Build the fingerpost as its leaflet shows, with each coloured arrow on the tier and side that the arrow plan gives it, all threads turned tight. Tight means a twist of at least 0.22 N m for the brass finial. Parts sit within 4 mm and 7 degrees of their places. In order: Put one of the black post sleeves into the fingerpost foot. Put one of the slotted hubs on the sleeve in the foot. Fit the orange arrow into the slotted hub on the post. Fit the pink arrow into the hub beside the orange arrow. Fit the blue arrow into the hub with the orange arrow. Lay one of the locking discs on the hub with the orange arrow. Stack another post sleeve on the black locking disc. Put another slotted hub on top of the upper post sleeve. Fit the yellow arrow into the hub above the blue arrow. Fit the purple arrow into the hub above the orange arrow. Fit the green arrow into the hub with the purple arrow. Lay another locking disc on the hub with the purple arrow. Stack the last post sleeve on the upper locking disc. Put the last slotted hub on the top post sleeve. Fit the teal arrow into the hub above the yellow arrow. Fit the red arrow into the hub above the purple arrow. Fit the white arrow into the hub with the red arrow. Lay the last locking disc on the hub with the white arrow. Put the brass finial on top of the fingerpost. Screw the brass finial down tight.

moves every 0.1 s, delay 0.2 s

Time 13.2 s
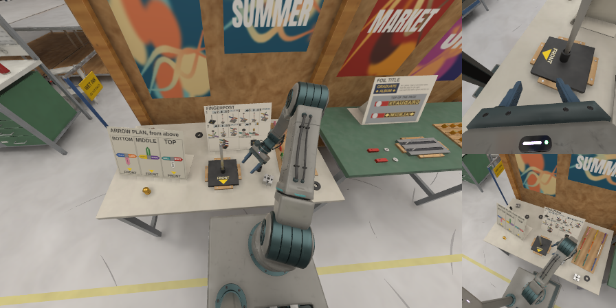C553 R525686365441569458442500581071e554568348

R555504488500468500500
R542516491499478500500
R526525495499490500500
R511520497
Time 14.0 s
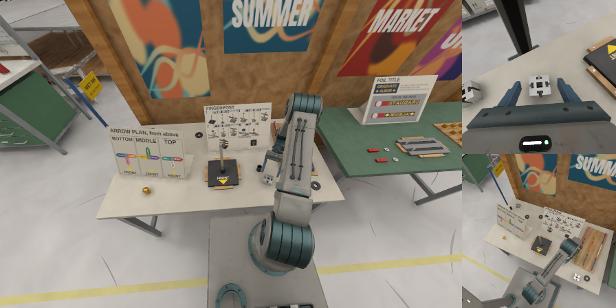C553 R555693358472569433408500538075e557579352

hold
hold
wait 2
R498514495
R497528491
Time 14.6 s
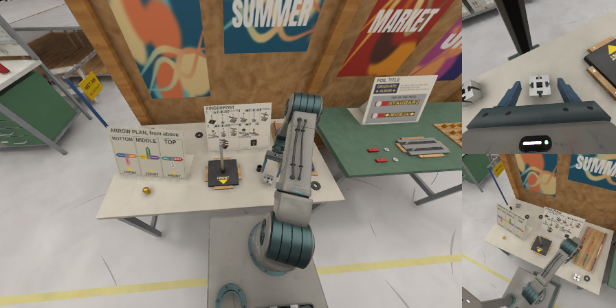C553 R555693358473569433407500537075e557578352

R497533490
R498527493
R499516496
hold
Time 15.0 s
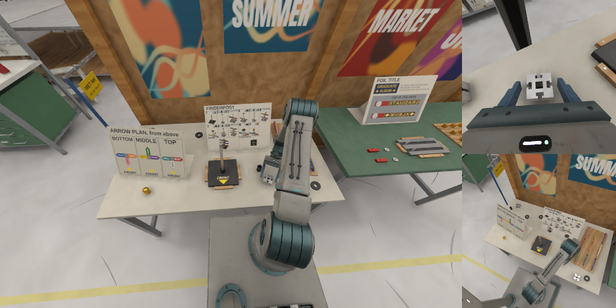C553 R554702355473569433407500537075e557585354

R500500500500500499500
R500500500500500499460
R500500500500500500460
R500500500500500500460
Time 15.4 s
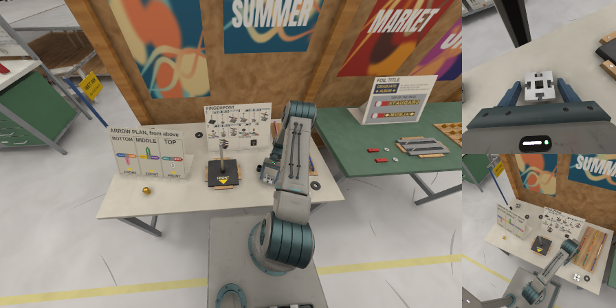C553 R554706355473569433407500537075e557587355

R500500500500500500490
R500500500500500500490
R500500500500500500490
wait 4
R499479501
R497457502500501500500
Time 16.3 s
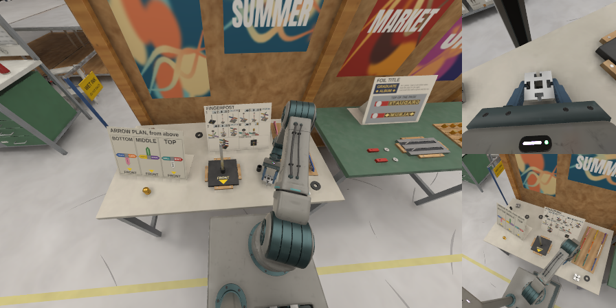C553 R554706355473569433407500537052e557588355

R487441505500508500500
R475439508500517500500
R466440512500525501500
R460442514499530501500
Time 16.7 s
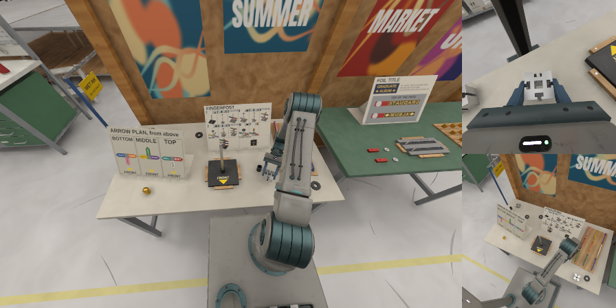C553 R551691356471570435409500541052e556575351

R458444515499533501500
R457445517499533500500
R457444518500533500500
R457444518500533501500
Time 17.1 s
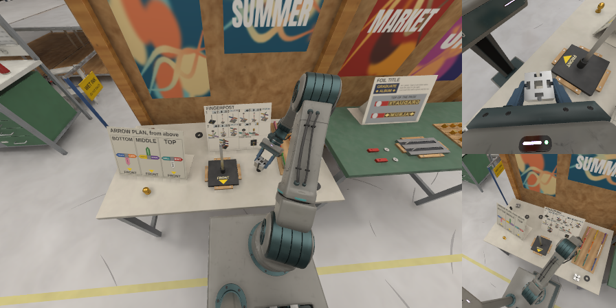C553 R538670360450570448428500570052e554556339

R458445518500532501500
R459448517500529501500
R460458512500520500500
R464472507500511500500
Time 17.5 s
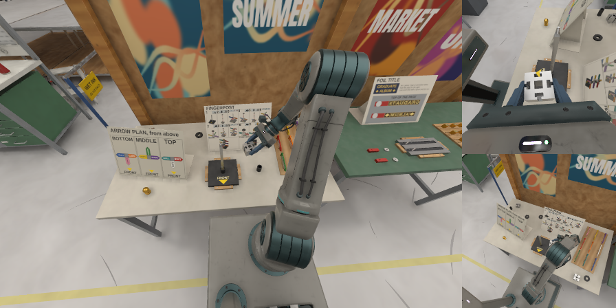C553 R518644368431570481473500596052e548538322

R477486504
R492495501
hold
hold
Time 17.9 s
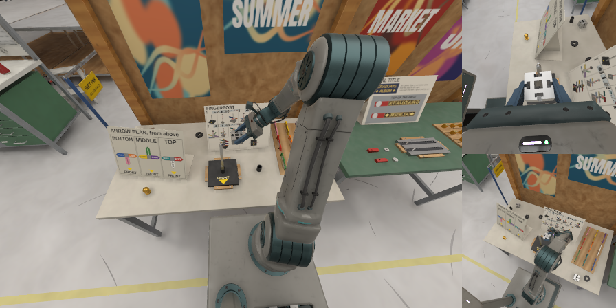C553 R504632372429570495492500600052e541531312

hold
hold
hold
R483500499
R465501498499500501500
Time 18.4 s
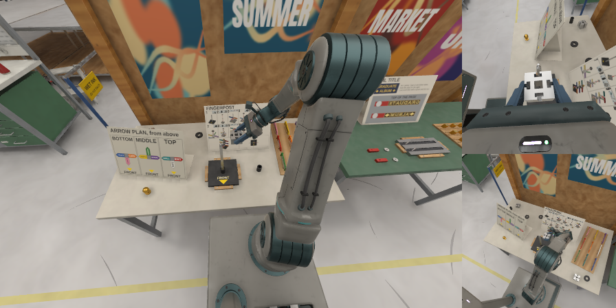C553 R504632372428570495492500600052e541531311

R456504497
R461508497500501500500
R477512498
R491516498
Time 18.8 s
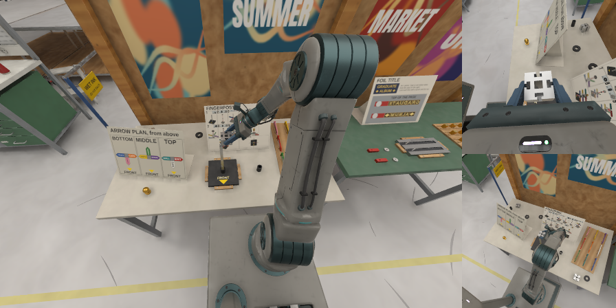C553 R492632371428569494492501600052e538531312

R499519499
R501522500
R501532500
R502545500
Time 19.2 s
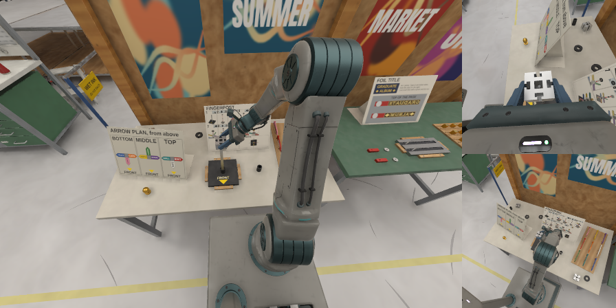C553 R485640371427569495493500600052e536533316

R502551500
R502552500
R502553499
R502553499
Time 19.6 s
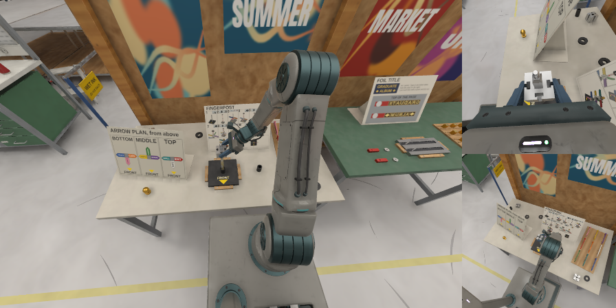C553 R485656371428569495493500600052e538542328

R502553499
R502550499
R502540499
R502526499
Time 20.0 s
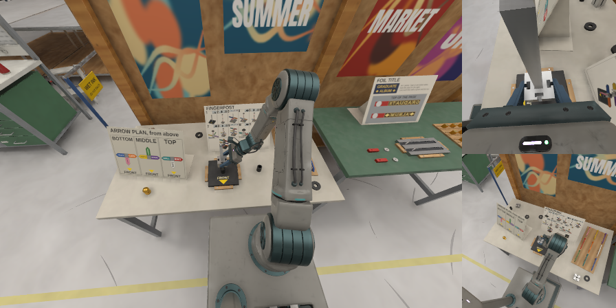C553 R485681371428569495493500600052e541557342

R502512499
R502504499
hold
hold
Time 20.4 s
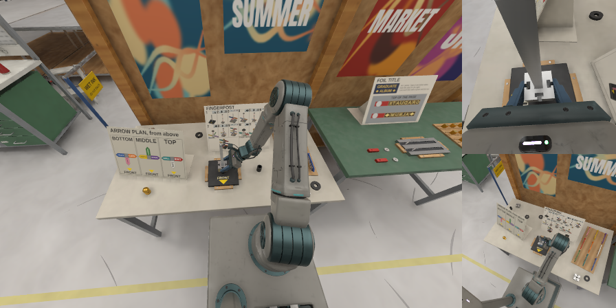C553 R485690371428569495493500600052e543567349

R502500499499500500524
hold
hold
hold
hold
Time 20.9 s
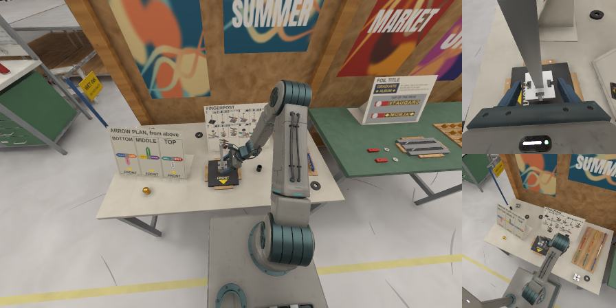C553 R486691371428569495493500600076e543567349

hold
R517488501
R535476504
R550472509501504499500
R556477513500509498492
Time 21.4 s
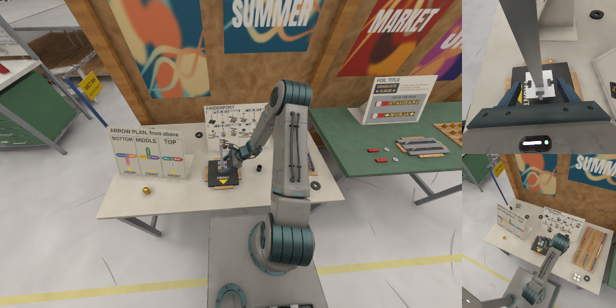C553 R486690370428569494493501600076e543566348

R560486521499518496500
R562494528499526494491
R563501531499530492500
R564503531498532492493
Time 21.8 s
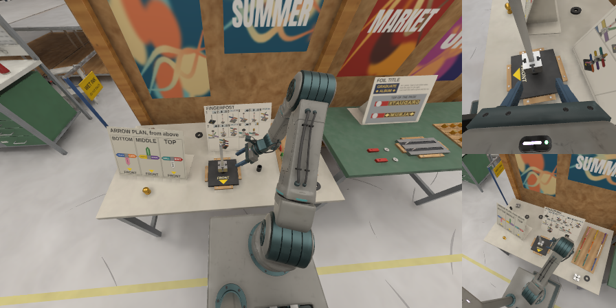C553 R511679376430571505507501600068e552557341

R564504531497533493500
R565504531496533493494
R565505531495533493500
R564505530495533494493
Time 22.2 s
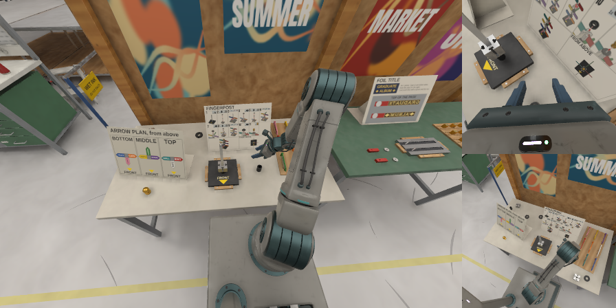C553 R537680389446578531550501586054e559554337

R564504529494533495500
R565504529493533495494
R565504529493532496500
R565504528493532496495
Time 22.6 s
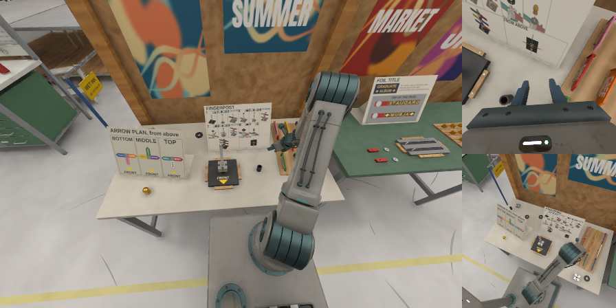C553 R561682400468584544581501558041e561556337

R563507527494529497500
R558511526495524498500
R543521519497514499500
R527528512499506499500
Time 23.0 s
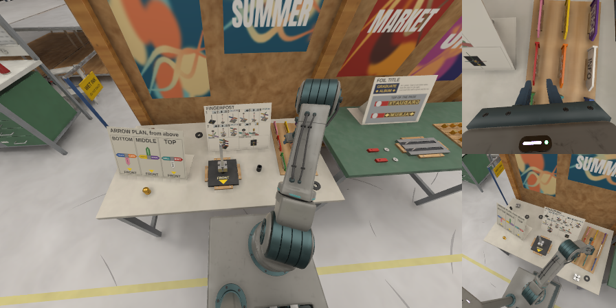C553 R592684413495590543599501511030e558564344

R512521505
R503509502
hold
R498500500500500500500
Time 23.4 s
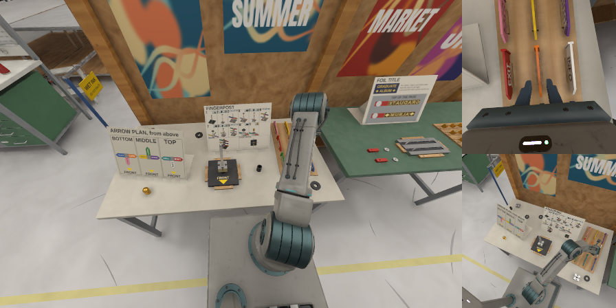C553 R605693418501591541600500498030e560577350

R499500500
hold
hold
hold
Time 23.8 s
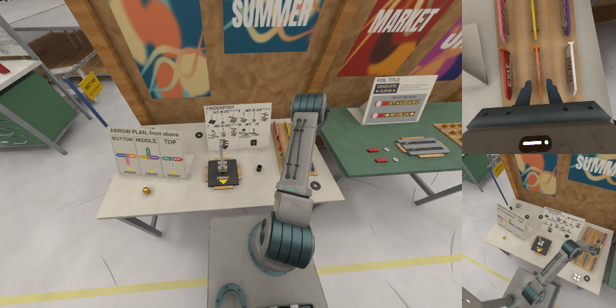C553 R605693418501591541600500498030e561577351

hold
R500510510
R501520519500499500500
R500526519
R501522513
R500512506
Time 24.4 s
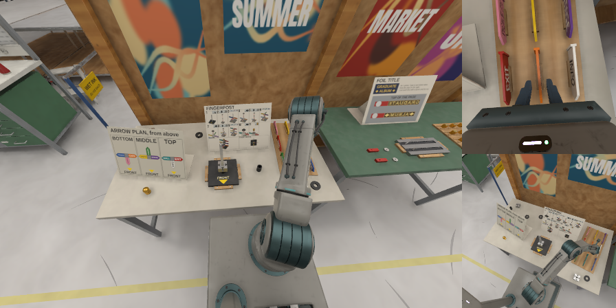C553 R605697422500591541600500498030e561583353

R501504502
hold
R500500499500500500470
hold
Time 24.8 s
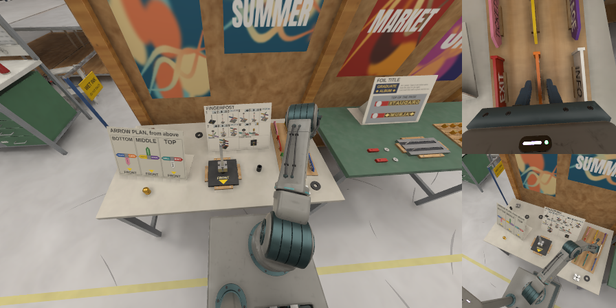C553 R605703426500591541600500499030e561589355

hold
R500500500
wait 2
R500481500
R497463498500499500500
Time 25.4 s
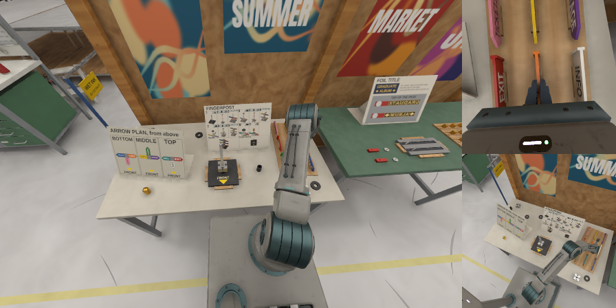C553 R605703426500591541600500499005e561589355

R482455490500495500500
R465463480499489499500e478455486
R453475474498480498500
R447485469497472497500
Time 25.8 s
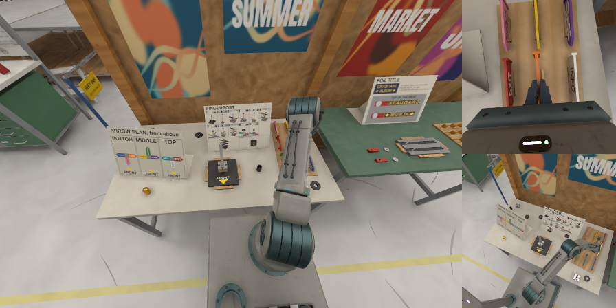C553 R602691424499591541600500501005e558579352

R446491467497468497500
R445492467498467498500
R444492467498467497500
R444492466499467497500
